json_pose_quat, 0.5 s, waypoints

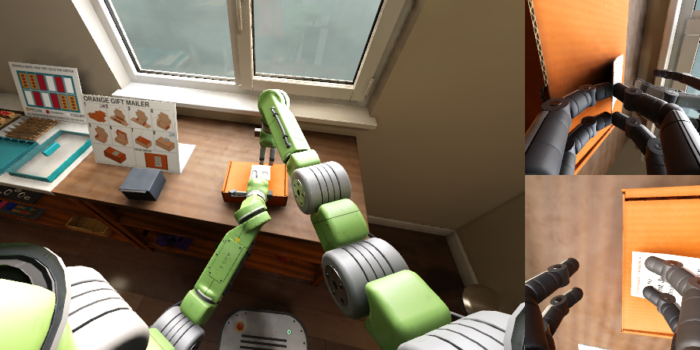R 688 41 126, 15 7 -99, -99 -1 -15, 69, tips 18 -43 147, 18 42 147, -18 43 147, -18 -43 147. L 565 57 114, 87 1 -49, 49 1 87, 0, tips 18 6 145, 18 -7 146, -18 -7 146, -18 5 146. Base. Head 5 51. Camera 110 7 707, 62 6 -78, 9 -100 0
{"right": {"position": [0.688, 0.041, 0.126], "rotation": [0.081, -0.709, 0.700, -0.028], "gripper": 0.069, "thumb": [0.018, -0.043, 0.147], "index": [0.018, 0.042, 0.147], "middle": [-0.018, 0.043, 0.147], "ring": [-0.018, -0.043, 0.147]}, "left": {"position": [0.565, 0.057, 0.114], "rotation": [0.355, 0.608, 0.614, 0.358], "gripper": 0.000, "thumb": [0.018, 0.006, 0.145], "index": [0.018, -0.007, 0.146], "middle": [-0.018, -0.007, 0.146], "ring": [-0.018, 0.005, 0.146]}, "base": [0.000, 0.000, 0.000], "head": [0.090, 0.890]}

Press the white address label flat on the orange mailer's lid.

{"right": {"position": [0.680, 0.057, 0.098], "rotation": [0.073, -0.709, 0.700, -0.026], "index": [0.018, 0.043, 0.147]}, "left": {"position": [0.561, 0.057, 0.112], "rotation": [0.352, 0.609, 0.616, 0.354], "thumb": [0.018, 0.000, 0.143], "index": [0.018, 0.000, 0.143], "middle": [-0.018, 0.000, 0.143], "ring": [-0.018, -0.005, 0.142]}, "head": [0.088, 0.889]}
